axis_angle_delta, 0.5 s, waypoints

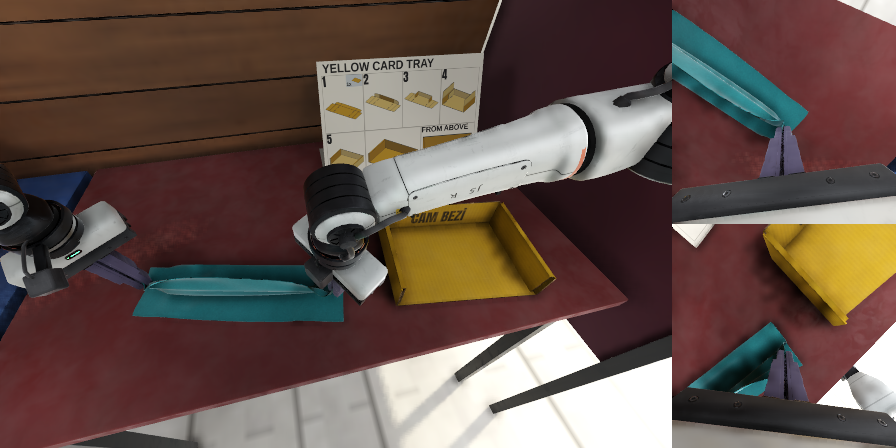R 385 -3 60, 20 0 -98, -70 -70 -14, 2. L 400 355 58, 20 -1 -98, -67 73 -14, 2. Base. Head 0 49. Camera 148 0 496, 66 0 -75, 0 -100 0

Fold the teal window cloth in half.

right position: 6.7 0.0 2.8; rotation: -0.03 1.00 0.01 5.8; gripper: 0.0
left position: 7.3 -0.1 2.0; rotation: 0.07 0.99 -0.08 5.8; gripper: 0.2
base: 0.0 0.0 0.0
head: -0.1 -0.1
